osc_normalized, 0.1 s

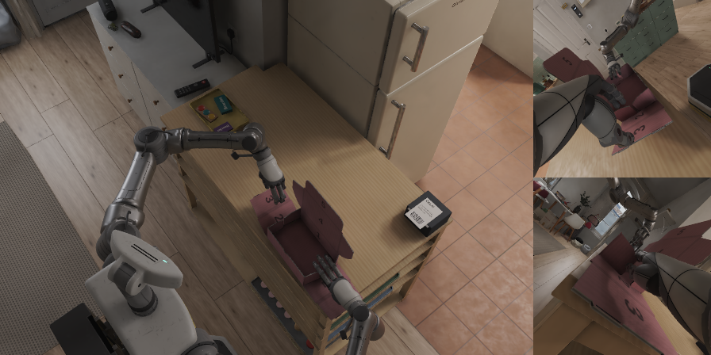R 603 -146 803, 20 57 -80, 3 81 58, 40, tips 30 104 102, 29 155 104, 5 165 110, -19 155 107. L 632 208 949, 0 -12 -99, 10 99 -12, 61, tips 12 -12 134, 25 -89 135, 7 -90 135, -11 -44 71. Base. Camera 29 -564 2549, 33 44 -84, 78 -63 -2

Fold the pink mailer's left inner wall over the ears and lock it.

[0.000, 0.000, 0.000, 0.000, 0.000, 0.000, 0.51, -0.002, 0.006, 0.000, 0.000, 0.000, 0.000, 0.000, 0.000, 0.000, 0.000, 0.000, 0.000, 0.005, 0.125, -0.011, -0.056, 0.009, 0.014, -0.18, 0.000, 0.000, 0.000, 0.000, 0.000, 0.000, 0.000, 0.000, 0.000, 0.000, 0.000, 0.000, 0.000, 0.000, 0.000]
